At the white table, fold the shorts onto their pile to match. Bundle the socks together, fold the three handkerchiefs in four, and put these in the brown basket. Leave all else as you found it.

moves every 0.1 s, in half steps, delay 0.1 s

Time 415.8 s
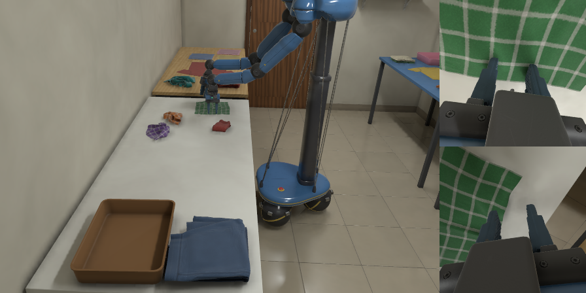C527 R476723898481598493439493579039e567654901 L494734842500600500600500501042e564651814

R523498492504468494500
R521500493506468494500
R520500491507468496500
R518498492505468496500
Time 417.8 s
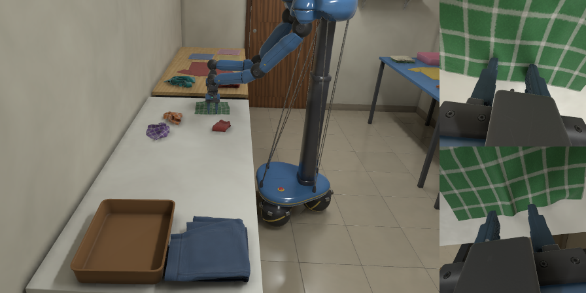C527 R492722892500600500400500499042e572658897 L494734842500600500600500501042e564651814

R500508500
R500518500500498500500
R498526501500496500500
R496532501500496500500
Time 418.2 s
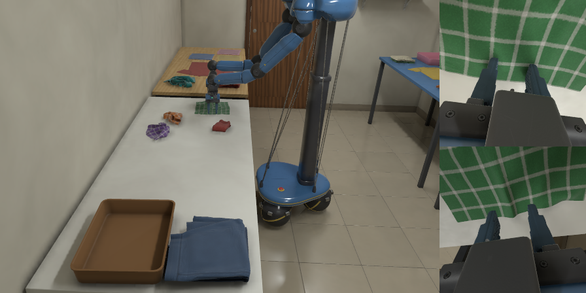C527 R493724892500600500400500498042e572658897 L494734842500600500600500501042e564651814

R496532501500496500500
R498530501500496500500
R499526503
R499522503501498502500
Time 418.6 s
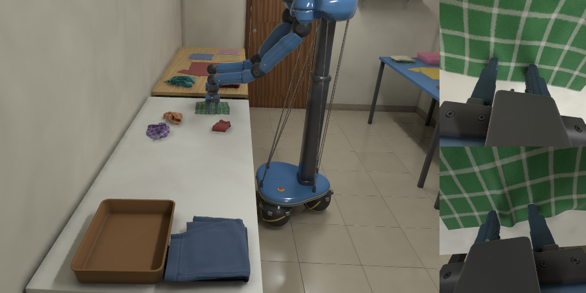C527 R492731893501600500400501495042e570657897 L494734842500600500600500501042e564651814

R500512500
R502504499500498500497
R500502500500500500509
hold
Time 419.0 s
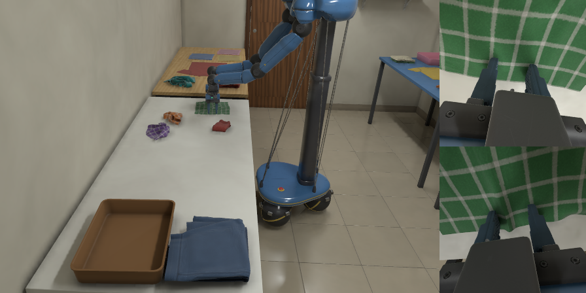C527 R492734893500600500400500494042e569656897 L494734842500600500600500501042e564651814

hold
R502502499499500498495 L500502500500500500493
hold
R500502500
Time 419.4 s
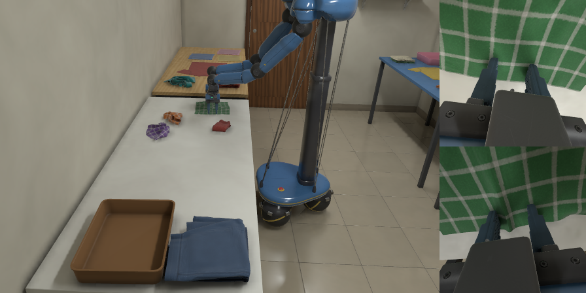C527 R492734893500600500400500494041e569656897 L494734842500600500600500501042e564651814

L502502499500500500504
hold
L500502500
R500502500500500500493 L500502500500500500493
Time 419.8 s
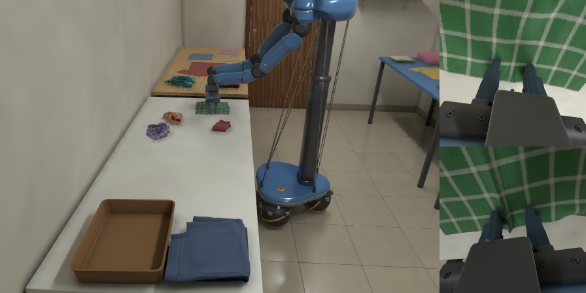C527 R492734893500600500400500494035e569656897 L494734842500600500600500501035e565651814

hold
hold
hold
hold
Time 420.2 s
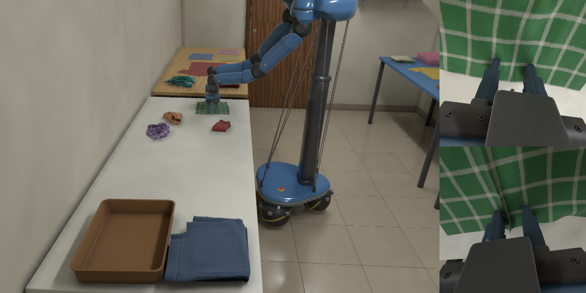C527 R492734893500600500400500494028e569656897 L494734842500600500600500501035e565651814

hold
R502502499500500500493 L500502500500500500493
hold
hold
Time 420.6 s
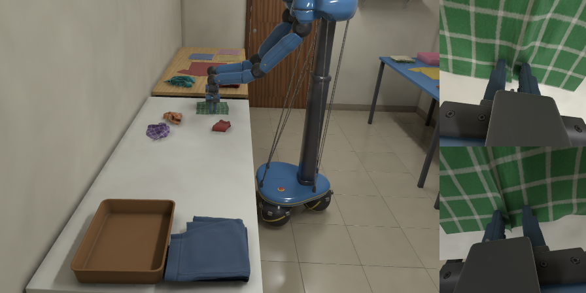C527 R492734893500600500400500494028e569656897 L494734842500600500600500501021e565651814

R500502500500500500504
hold
hold
R500502500499500498492 L500502500500500500493
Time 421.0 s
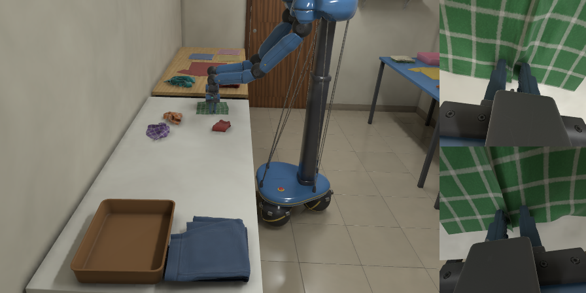C527 R492734893500600500400500494021e569656897 L494734842500600500600500501021e565651814

hold
hold
R500502500500500500504
hold
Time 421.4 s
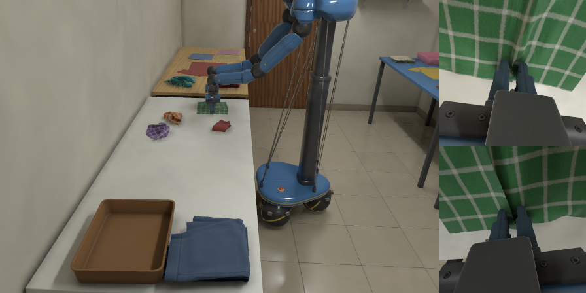C527 R492734893500600500400500494014e569656897 L494734842500600500600500501014e565651814

hold
R501502502500500500495 L499502498500500500494
hold
R500502500500500500493
hold
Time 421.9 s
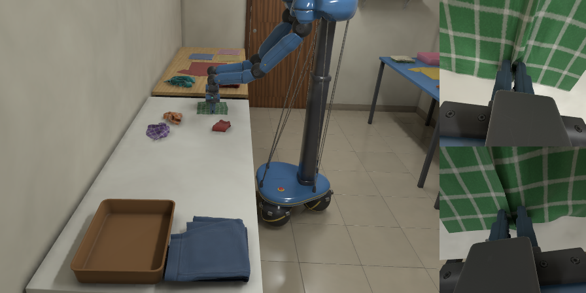C527 R492734893500600500400500494015e569656897 L494734842500600500600500501009e565651814

hold
hold
R500502500500500500495 L500504500500500500495
L500504500500500500495
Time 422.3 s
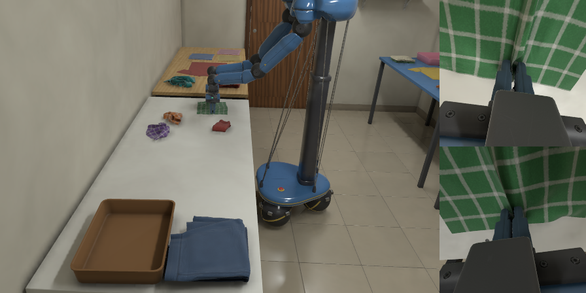C527 R492734893500600500400500494006e569656897 L494734842500600500600500501009e565651814

L500502500500500500495
hold
hold
hold
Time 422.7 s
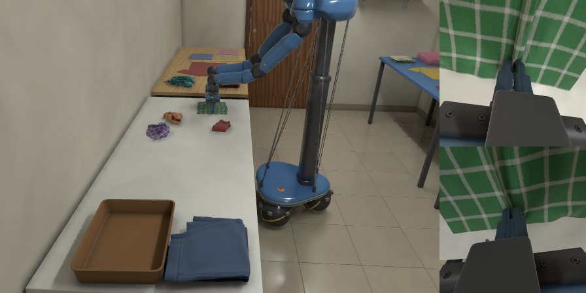C527 R492734893500600500400500494002e569656897 L494734842500600500600500501007e565651814

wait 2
R500488500 L499488498
R501472502499502503500 L499474498501500502500
R501464502 L499466498
R502462499501502502500 L500460500
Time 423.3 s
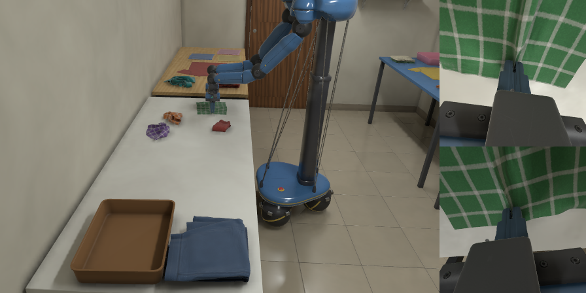C527 R492731893499600500400499495002e571657897 L494731842499600500600501501002e566652813

R502460499501502502500 L500458500499500503500
R502458499501502502500 L500458500
R500456500501502502500 L497458499501500502500
R500454500501502502500 L497456499501500502500
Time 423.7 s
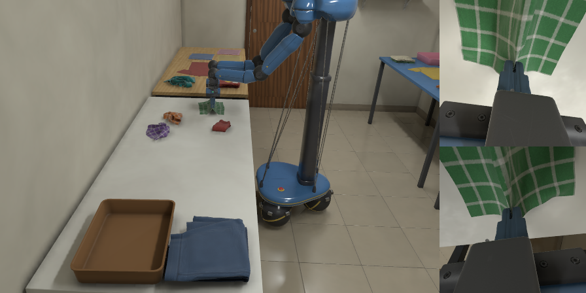C527 R492722893497600500400497496002e573659897 L494722842498600500600502501002e569654813

R503452501499504503500 L499452498501500502500
R503452501499504503500 L498452501499500504500
R507460502501508502500 L493458504499506504500
R509468501501514502500 L487466511501514502500
